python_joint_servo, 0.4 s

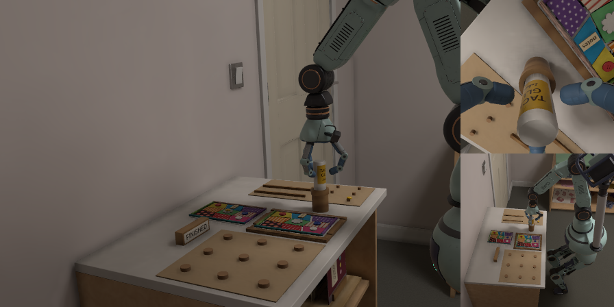R joints 8 2 129 2 39 -20, 323 -45 901, 0 0 -100, 98 18 0, 49, tips 0 -33 134, 28 16 134, -28 17 134. Torso joints 194. Base. Camera 50 1199 1253, 38 -90 -22, -93 -37 -7
arm.servo_j([0.135, 0.028, 2.248, 0.043, 0.681, -0.348])
arm.gripper.move(0.049)
arm.move_thumb(0.000, -0.033, 0.134)
arm.move_index(0.028, 0.016, 0.134)
arm.move_middle(-0.028, 0.017, 0.134)
torso.move(0.194)
base.move(0.000, 0.000, 0.000)

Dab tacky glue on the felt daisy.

arm.gripper.move(0.039)
arm.move_thumb(0.000, -0.028, 0.133)
arm.move_index(0.023, 0.013, 0.132)
arm.move_middle(-0.023, 0.013, 0.133)
